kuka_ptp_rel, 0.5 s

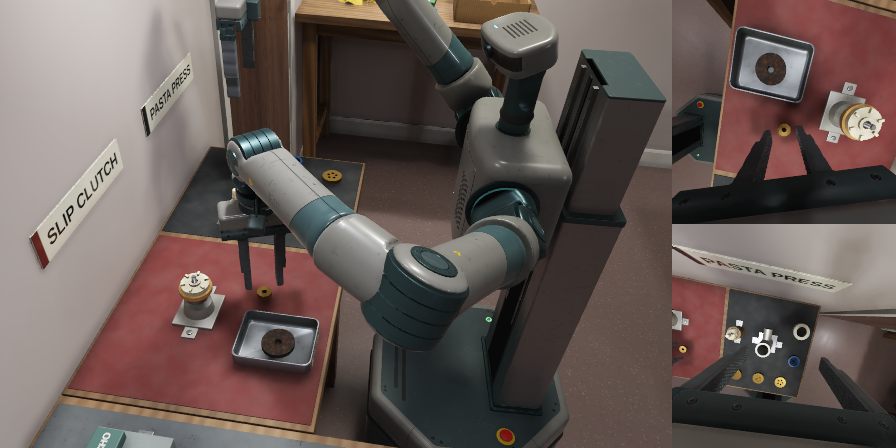R joints 140 5 -121 58 144 -100 43, 613 -38 252, 0 0 -100, 0 -100 0, 128. L joints 137 55 -120 113 117 -90 160, 503 333 47, 0 0 -100, 95 32 0, 44. Torso joints 446. Base. Camera 330 1034 770, 5 -77 -64, -99 -10 4

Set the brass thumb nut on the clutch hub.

L: PTP_REL {A1 -2.28, A2 0.79, A3 -0.68, A4 1.91, A5 -2.45, A6 2.36, A7 0.96}
